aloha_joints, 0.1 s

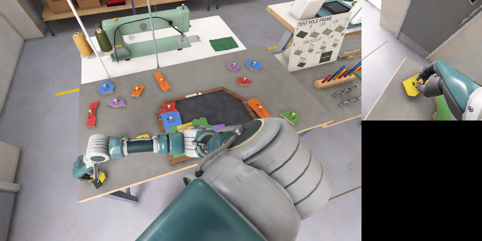R joints 25 15 -53 95 34 -61 -8, 448 109 26, -1 1 -100, 50 87 0, 4, tips 15 39 124, 24 59 125, 6 57 125, -10 40 62, -21 40 56. Torso joints 812. Base. Head -44 59. Camera 101 -49 697, 36 -36 -86, -70 -72 0
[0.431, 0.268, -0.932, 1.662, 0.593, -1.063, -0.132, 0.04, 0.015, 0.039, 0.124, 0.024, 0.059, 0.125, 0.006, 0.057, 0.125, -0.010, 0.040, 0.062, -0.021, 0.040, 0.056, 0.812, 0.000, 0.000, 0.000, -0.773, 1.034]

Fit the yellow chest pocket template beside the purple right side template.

[0.446, 0.276, -0.921, 1.714, 0.598, -1.114, -0.105, 0.00, 0.016, 0.049, 0.121, 0.023, 0.052, 0.123, 0.005, 0.051, 0.123, -0.010, 0.040, 0.059, -0.021, 0.040, 0.055, 0.812, 0.000, 0.000, 0.000, -0.772, 1.034]
